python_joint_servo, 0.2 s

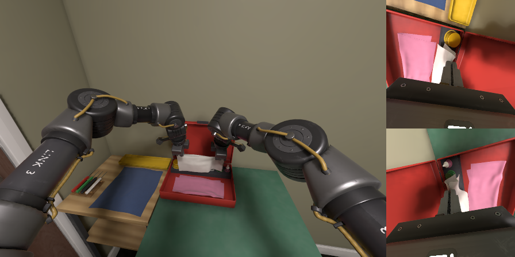R joints 104 -16 -125 40 -59 17 60, 730 21 160, 42 3 -91, -91 -7 -42, 3. L joints 110 18 -121 75 -59 2 63, 716 211 161, 42 3 -91, 90 7 42, 2. Torso joints 683. Base. Camera 139 21 610, 87 20 -45, 22 -98 0
right.servo_j([1.816, -0.279, -2.177, 0.699, -1.034, 0.302, 1.045])
right.gripper.move(0.003)
left.servo_j([1.913, 0.306, -2.118, 1.307, -1.022, 0.040, 1.107])
left.gripper.move(0.002)
torso.move(0.683)
base.move(0.000, 0.000, 0.000)

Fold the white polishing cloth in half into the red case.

right.servo_j([1.818, -0.275, -2.174, 0.706, -1.033, 0.294, 1.048])
right.gripper.move(0.006)
left.servo_j([1.914, 0.306, -2.117, 1.309, -1.023, 0.038, 1.109])
left.gripper.move(0.000)
